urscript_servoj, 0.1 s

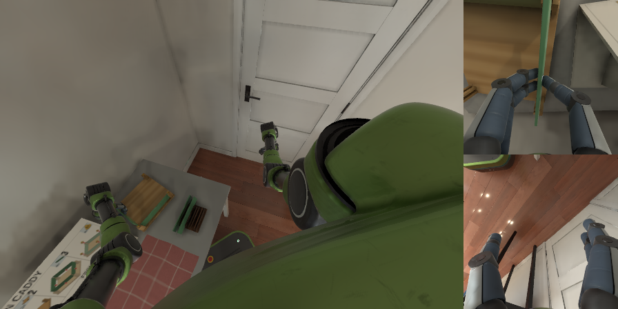R joints 34 24 57 -23 -115 -38, 443 -515 912, 0 0 -100, 100 0 0, 126, tips 0 -75 146, 12 74 147, -12 74 147. L joints 15 25 57 -33 -91 -76, 561 398 905, 3 -11 -99, -46 88 -11, 0, tips 0 8 144, 12 -9 147, -12 -8 147. Torso joints 807. Base. Camera 95 -36 1799, 47 -27 -84, -50 -87 0
servoj([0.5976, 0.4246, 1.0026, -0.4085, -1.9999, -0.6588]) # right
rq_move(0) # right
set_thumb([0.000, -0.075, 0.146]) # right
set_index([0.012, 0.074, 0.147]) # right
set_middle([-0.012, 0.074, 0.147]) # right
servoj([0.2698, 0.4337, 0.9874, -0.5677, -1.5827, -1.3260]) # left
rq_move(255) # left
set_thumb([0.000, 0.008, 0.144]) # left
set_index([0.012, -0.009, 0.147]) # left
set_middle([-0.012, -0.008, 0.147]) # left
set_torso([0.807])
set_base([0.000, 0.000, 0.0000])

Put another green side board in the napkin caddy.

servoj([0.2620, 0.4386, 0.9759, -0.5692, -1.5920, -1.2901]) # left
set_thumb([0.000, -0.011, 0.133]) # left
set_index([0.012, 0.012, 0.136]) # left
set_middle([-0.012, 0.012, 0.136]) # left
set_base([0.000, 0.000, -0.0001])
